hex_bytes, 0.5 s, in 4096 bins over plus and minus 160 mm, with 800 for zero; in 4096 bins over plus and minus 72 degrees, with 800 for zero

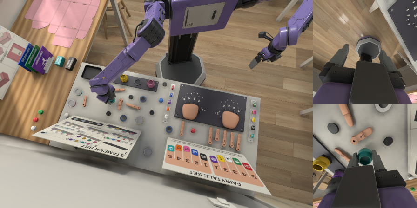R -289 938 315, 0 100 0, -47 0 -88, 42. L 530 820 475, 0 100 0, -91 0 -41, 94. Base. Camera 984, -2 96 29, 100 3 0

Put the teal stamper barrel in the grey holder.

A0B33979E8028017F3A7F800800800800800800000800800800
